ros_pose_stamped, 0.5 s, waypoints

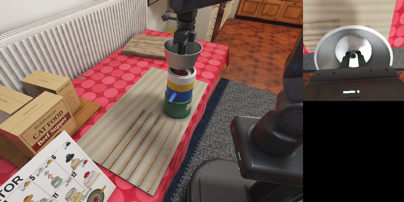R 434 -235 324, 0 0 -100, -33 -94 0, 24. Base. Camera 458 432 687, 11 -71 -69, -99 -15 0
pose: {position: {x: 0.4337, y: -0.2352, z: 0.3243}, orientation: {x: 0.986, y: -0.167, z: 0.000, w: 0.001}}
gripper: {position: 0.0236}
base: {forward: 0.0000, left: 0.0000, turn_left: 0.000}

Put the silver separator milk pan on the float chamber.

pose: {position: {x: 0.4217, y: -0.2257, z: 0.3094}, orientation: {x: 0.986, y: -0.167, z: -0.001, w: 0.001}}
gripper: {position: 0.0000}
base: {forward: 0.0001, left: -0.0003, turn_left: 0.000}
